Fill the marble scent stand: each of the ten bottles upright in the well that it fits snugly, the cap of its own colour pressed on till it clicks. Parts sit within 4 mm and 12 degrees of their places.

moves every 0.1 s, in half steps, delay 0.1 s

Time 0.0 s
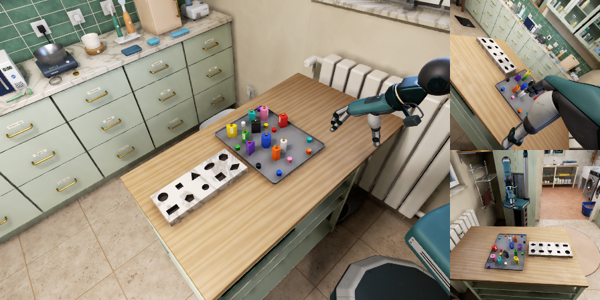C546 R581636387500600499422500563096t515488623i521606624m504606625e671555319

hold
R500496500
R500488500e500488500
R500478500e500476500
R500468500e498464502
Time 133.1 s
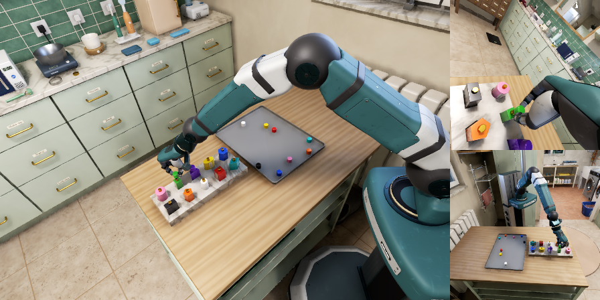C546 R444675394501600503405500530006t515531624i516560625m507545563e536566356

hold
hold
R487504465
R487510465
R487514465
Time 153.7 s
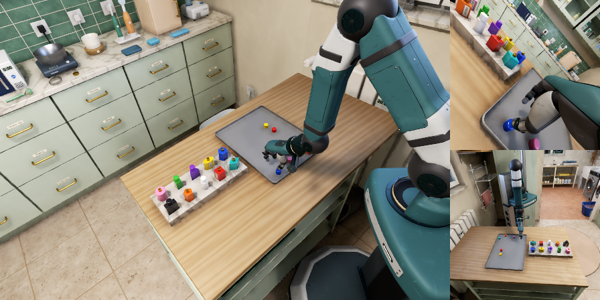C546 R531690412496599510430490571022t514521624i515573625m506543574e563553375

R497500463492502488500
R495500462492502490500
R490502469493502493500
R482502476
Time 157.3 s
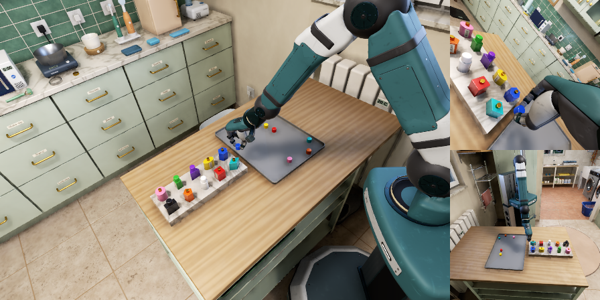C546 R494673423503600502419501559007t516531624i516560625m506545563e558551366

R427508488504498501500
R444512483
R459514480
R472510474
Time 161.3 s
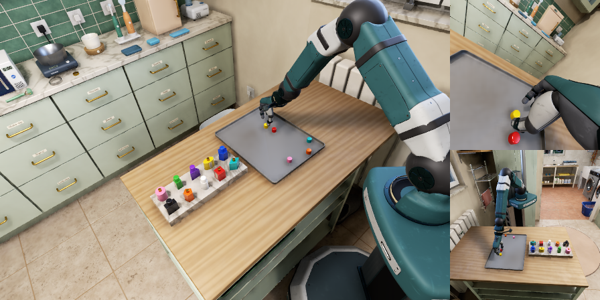C546 R530689473493600497465500594023t515520624i515573626m506544574e571566393

hold
hold
hold
R486514489t500505500i500495500
R485528491
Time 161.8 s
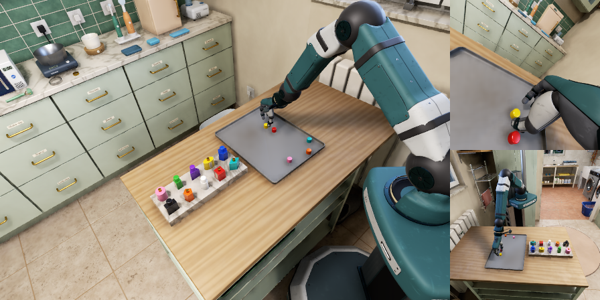C546 R531690473493600497465500594023t515521624i515573626m506544574e571567394

R485530491i500494500
R486524489t500504500i500494500
Ri500494500
Rt500503500i500494500
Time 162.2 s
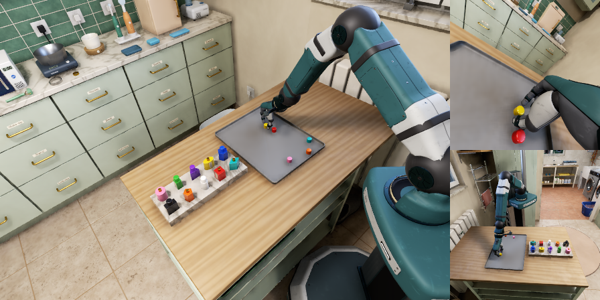C546 R531696473493600497465500594013t516526624i515566626m506544574e570570396

Rt499504500i500494500
Ri500494500
Rt500504500i501494500
Rt501503499i501495498
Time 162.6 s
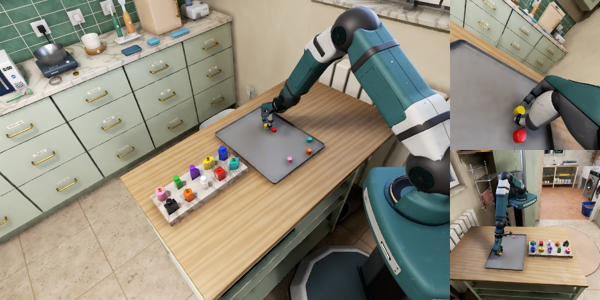C546 R531696473493600497465500594008t515529625i515560626m506544574e570570396

Rt501508498i501491497m500500497
R484500491t502512496i502488495
R484486489i502489496m500500497
R480468486t501513497i502488496m500500497
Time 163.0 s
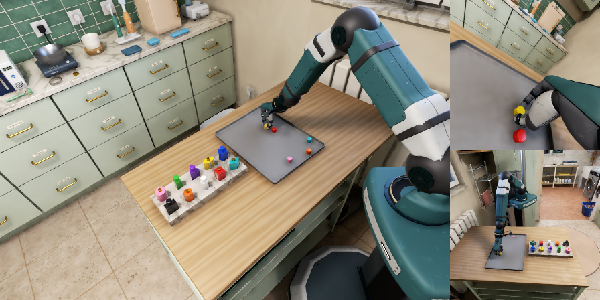C546 R531695473493600497465500594007t515529624i516558625m506544571e570569396

R472446478502498498500t501513497m500500497
R460434466500496498500m500500497
R439428445500490498500
R419430425500486498500m500500497
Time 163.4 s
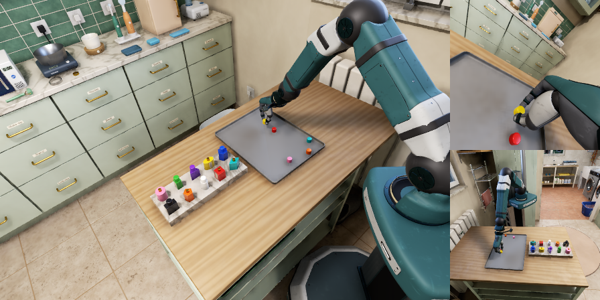C546 R527684470493600497462500593007t515530624i516559626m507544568e570560388

R402442409500482498500
R393458399500478498500
R387472392500478498500m500500497
R384482387500476498500
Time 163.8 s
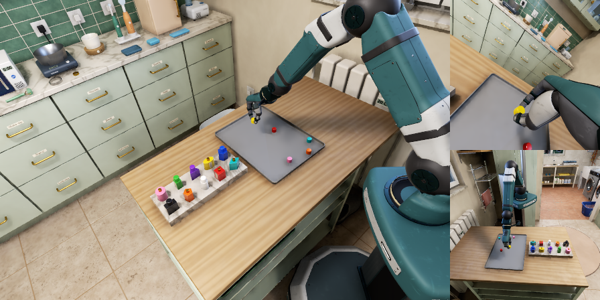C546 R512673455494600497449500586007t515530624i516559626m507544566e566553377

R382490385500476498500
R382496383500476498500
R384500383502478500500
R388504384502480500500
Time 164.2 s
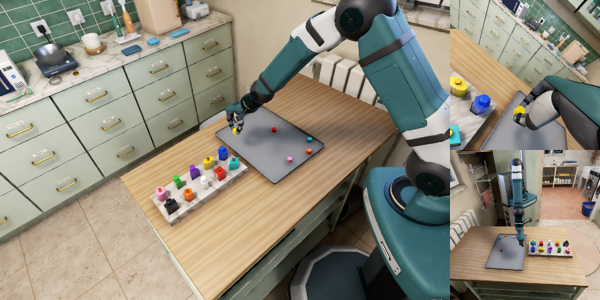C546 R492670436495600495434500575007t515530624i516559626m507544563e559553370

R397508392502482498500
R409510403502484498500
R423516414502488498500
R437518424502492498500
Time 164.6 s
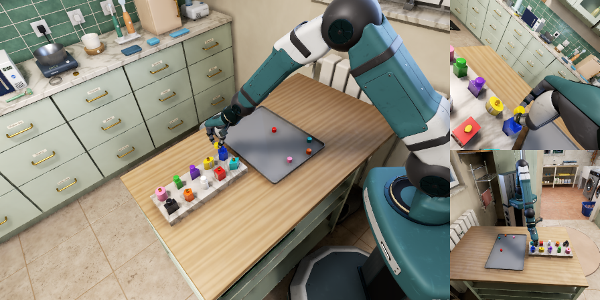C546 R476672421495600494424500565007t515530624i516559626m507544563e551555366

R453520440502496498500
R466518455
R475512462
R480506466502502498500
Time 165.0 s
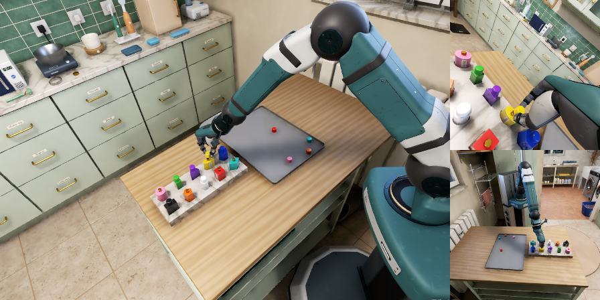C546 R471676416495600493421500562007t515530624i516559626m507544563e548558365

hold
hold
R481502472
R479506471
